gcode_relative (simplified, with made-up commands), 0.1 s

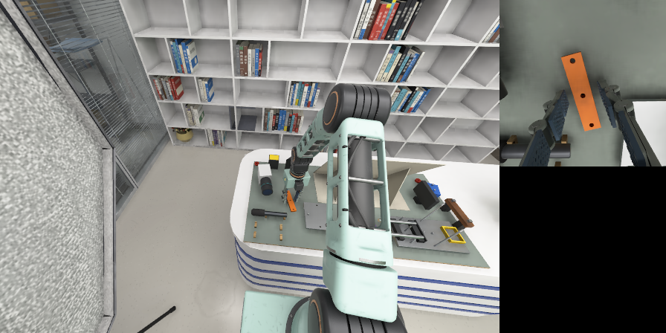R 540 5 32, 0 -1 -100, 25 -97 1, 47. Base. Camera 0 144 786, 69 7 -72, 11 -99 0

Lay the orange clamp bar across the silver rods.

G91 G1 X-0.7 Y0.0 Z-0.2 A0.0 B0.0 C0.0 S13.6
